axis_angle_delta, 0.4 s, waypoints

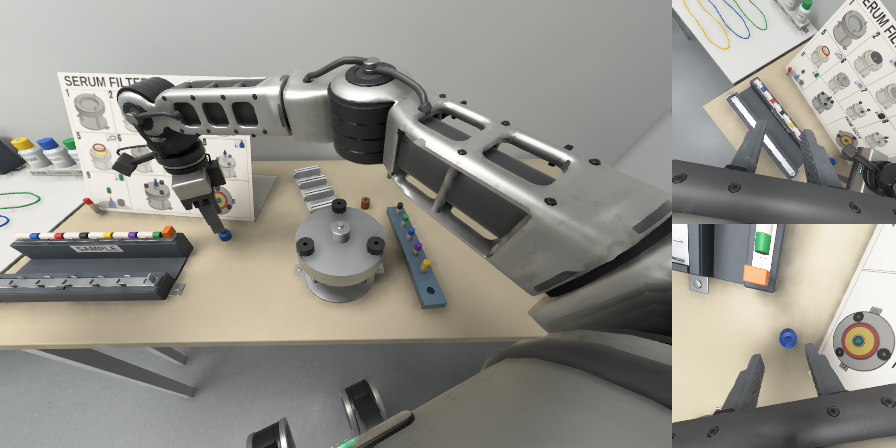R 507 76 67, 0 0 -100, 100 7 0, 48. L 460 312 315, 56 12 -82, 32 -94 8, 40. Base. Head -22 46. Camera 115 -30 383, 65 -26 -72, -37 -93 0

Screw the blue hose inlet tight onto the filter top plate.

right position: 0.3 0.1 -1.8; rotation: 0.02 -0.03 1.00 2.3; gripper: 4.1
left position: 0.0 0.0 0.0
base: 0.0 0.0 0.0
head: 0.1 -0.1
